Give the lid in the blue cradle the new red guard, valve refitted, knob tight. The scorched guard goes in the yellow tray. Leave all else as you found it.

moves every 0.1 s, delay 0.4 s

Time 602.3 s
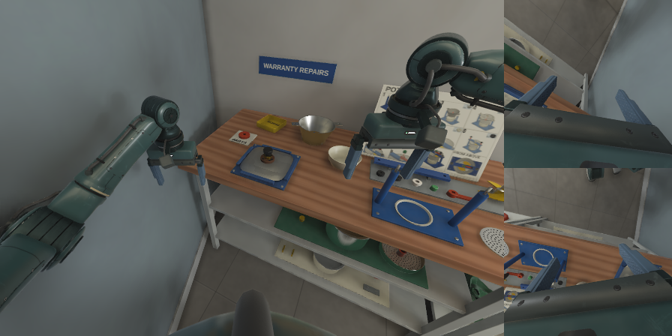C540 R565569326499600500400499502110e620526276 L451602354500600499400500501110e414574294 E500540

hold
B502500497
B507500489
B514500478
B521500467
B528500456
B533500447
B539499439
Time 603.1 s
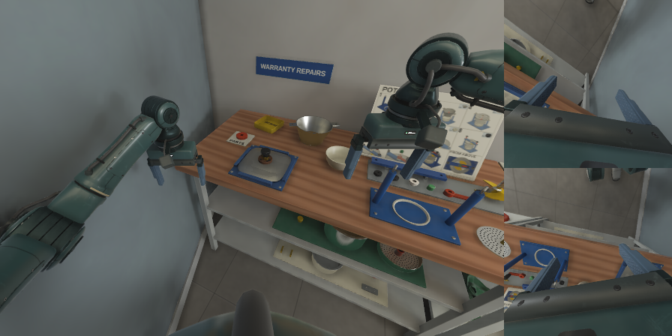C539 R565569326499600500400499502110e619526276 L451602354500600499400500501110e414574293 E500540

B543499432
B546499426
B548498422
B550498420
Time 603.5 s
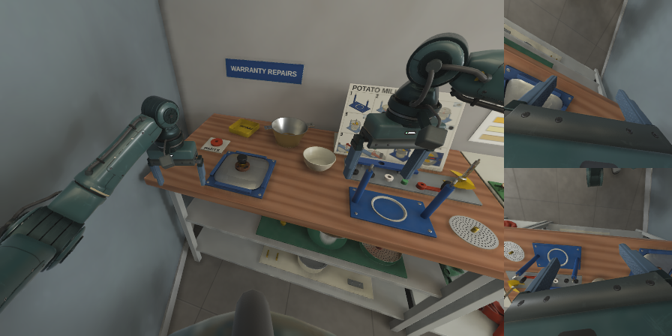C540 R566569326499600500400499502110e619526276 L451602354500600499400500501110e413574291 E500540

B551498420
B550498420
B548498423
B546498426
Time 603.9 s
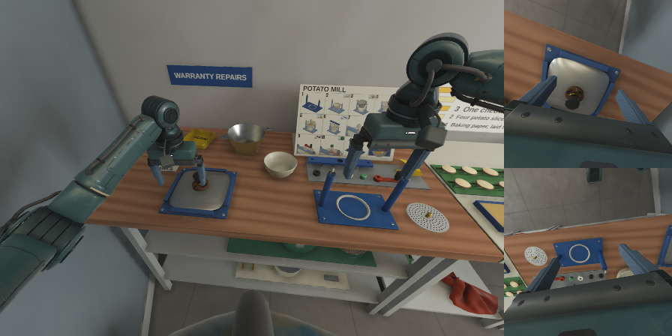C540 R566569326499600500400499502110e618526276 L451602354500600499400500501110e412574289 E500540

B543498431
B538499439
B533500448
B527500456
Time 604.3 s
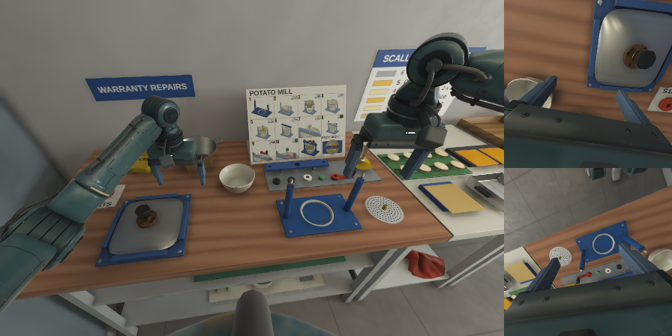C540 R565569326499600500400499502110e618526276 L451602354500600499400500501110e412574290 E500540

B521500465
B514500477
B508500488
hold
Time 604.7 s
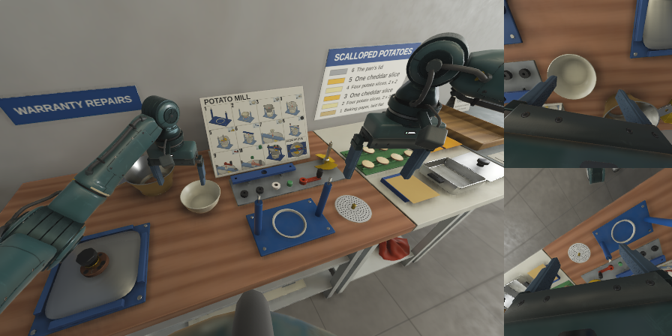C540 R565569326499600500400499502110e619526276 L451602354500600499400500501110e413574291 E500540

hold
hold
hold
hold
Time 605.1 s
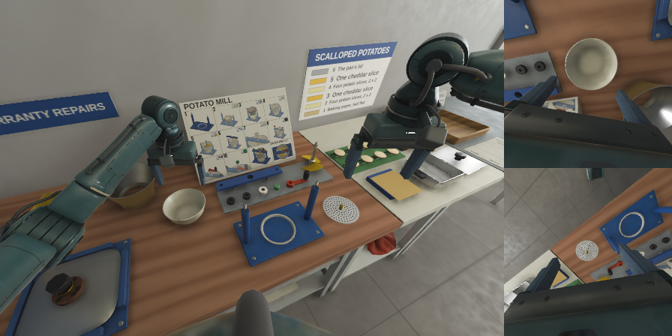C540 R565569326499600500400499502110e620526275 L451602354500600499400500501110e414574294 E500540

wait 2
R500499500e500502500 L500499500e500502501
Re499505500 Le499503502
Re499507501 Le497503504
Re498508501 Le495501504
Re498509501 Le494501504
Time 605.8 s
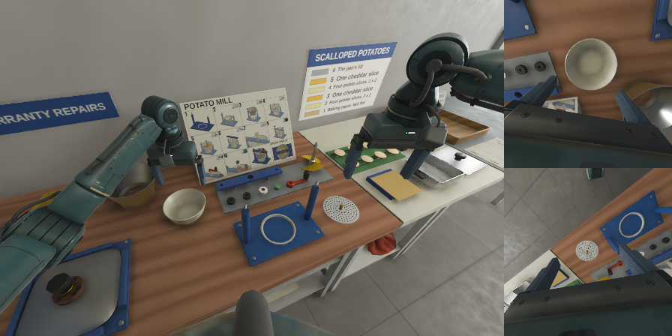C540 R565569326499600500400499502110e620526276 L451602354500600499400500501110e414574294 E500540

Re498510501 Le494500505
Re497511501 Le494501505
Re497512502 L500499500e494501505
Re497512502 Le494500505
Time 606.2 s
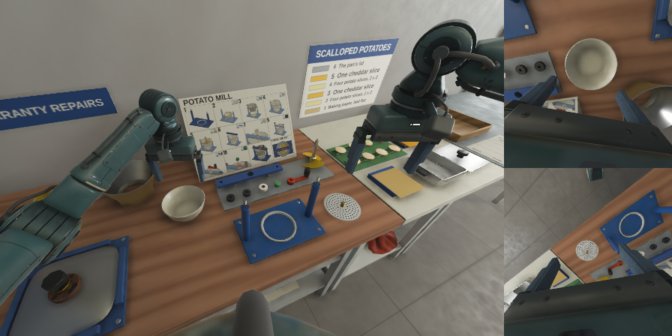C540 R566565326499600500400499502110e619524276 L451598354500600499400500501110e413571296 E500540

Re496512502 Le494500504
Re496512502 L500500500e495500504
Re496512502 Le496500503
Re496511502 Le496500503
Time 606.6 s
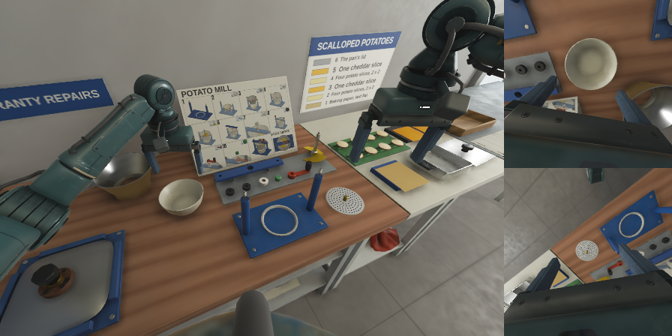C540 R565557326499600500400499502110e618521276 L451590354500600499400500501110e411564298 E500540

Re495511502 Le496500503
Re495512502 Le497502503
R500500501e494512502 Le499503502
Re494512502 Le500504502
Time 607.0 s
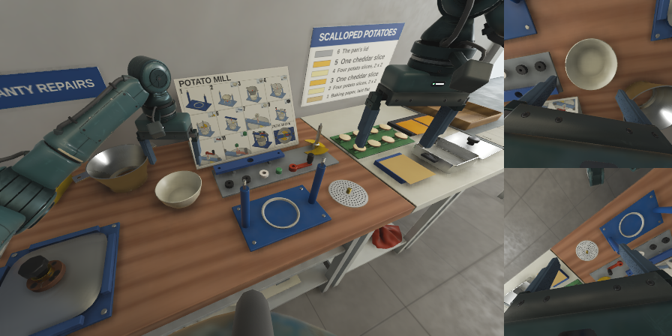C540 R565549326499600500400499502110e617518277 L451582354500600499400500501110e408556299 E500540

Re495510502 L500500500e500503501
Re496508502 Le500502501
hold
R500501500e498504500 L500502500e499501500
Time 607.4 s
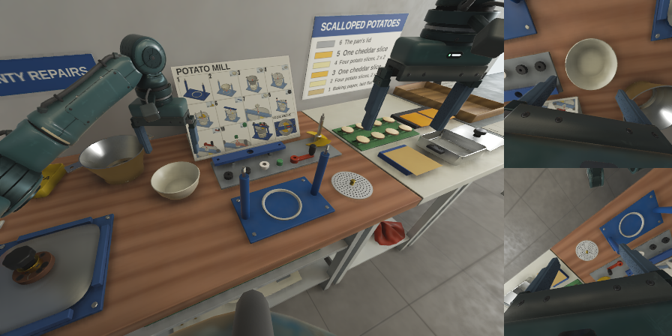C540 R565540326499600500400499501110e615514278 L451573354500600499400500501110e407547300 E500540

Re499503500
L500501500
hold
hold
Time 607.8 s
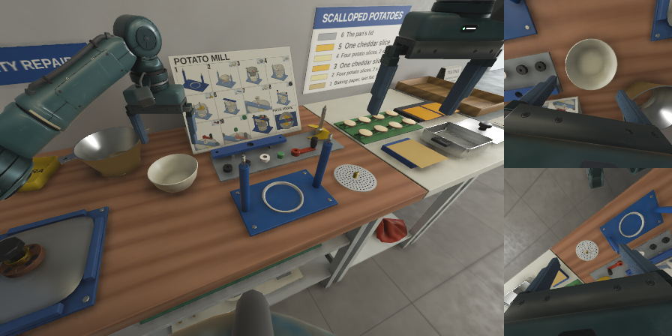C540 R565534326499600500400499501110e613512278 L451566354500600499400500501110e407542301 E500540

hold
E505500
E524499
E555498
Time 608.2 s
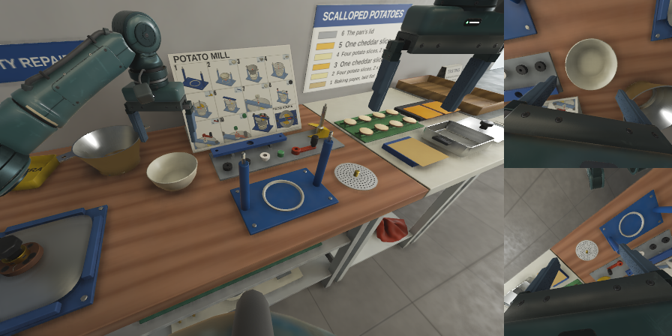C540 R565532326499600500400499501110e613511278 L451565354500600499400500501110e407541301 E500540

E589496
E617495
E634494
E636494
E623494
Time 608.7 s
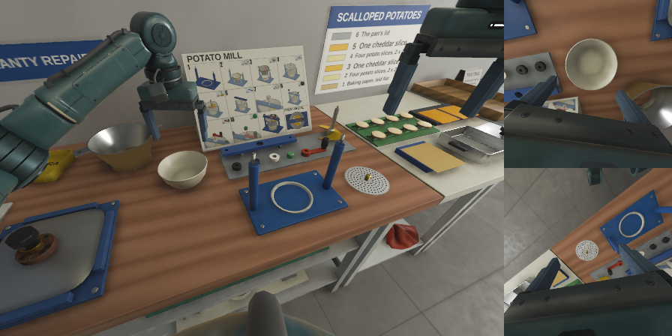C539 R570533323499600500400499506110e615511273 L457565356500600499400500506110e411541305 E503540

E596495
E560497
hold
hold
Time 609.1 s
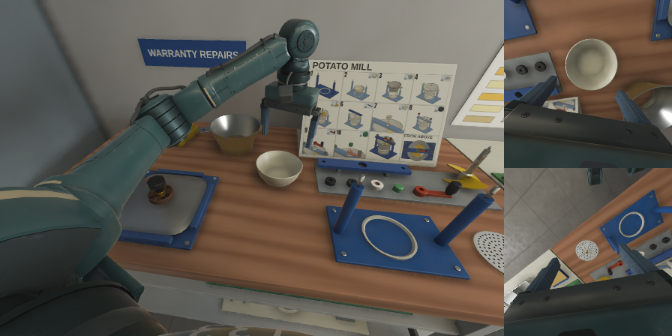C538 R611533271499600500419499558110e622512204 L532566359499600499418500558110e467541340 E535539

hold
hold
hold
hold
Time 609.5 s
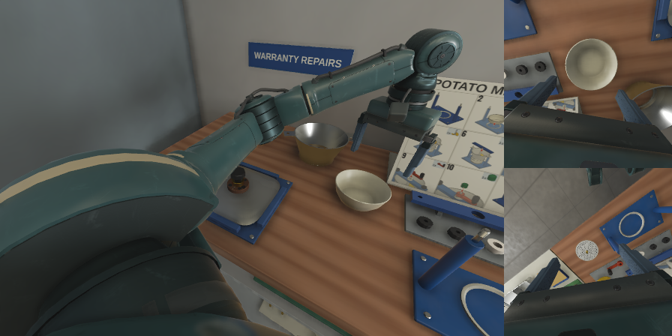C537 R619534232499600501442499582110e608512165 L574567341499600500442500581110e506542345 E554538

Re500500500 L492500501500508500460e489495505
L481499501500518500460e477488511
Re499498499 L467498503500532500460e460479516
L456498504500542500467e449474516
L449499505500548500500e445481513
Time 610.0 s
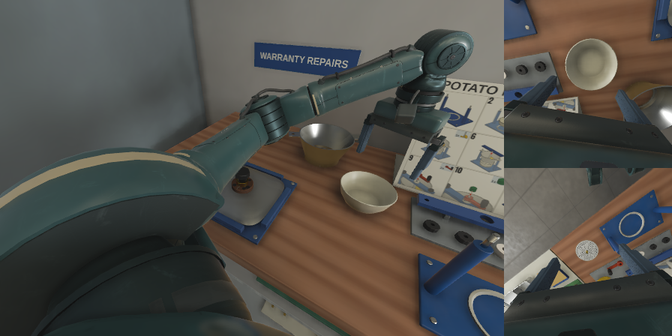C537 R620534230499600501443499582110e608512164 L575567340499600500444500583110e507542345 E555538

L447498504500550500500e447493509
L448499504500551500500
L448499504500550501500
L448498505500550501500
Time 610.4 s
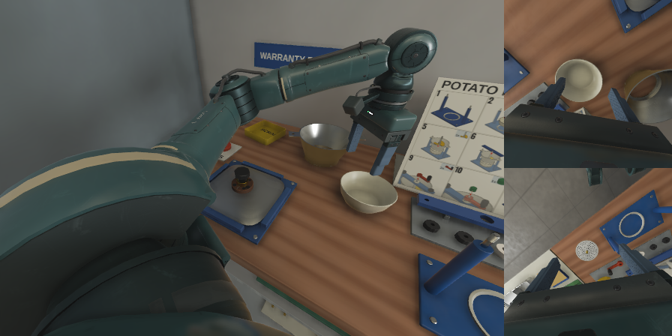C537 R620534230499600501443499582110e607512164 L560566341499600500490500600076e492534350 E555538

L448498505500551501500
L448498505500551500500
L448499504500550500500
L448499504501550501500
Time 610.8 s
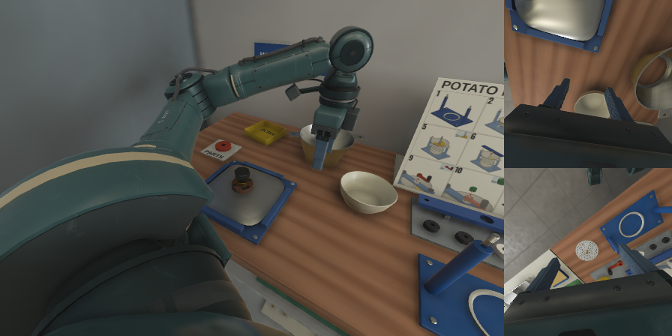C537 R620534230499600501443499582110e607512164 L541566343500600500552500585065e470534353 E555538

L450500504501549501500
L453504505500547501500
L458508504500542501500
L471512502500529500500
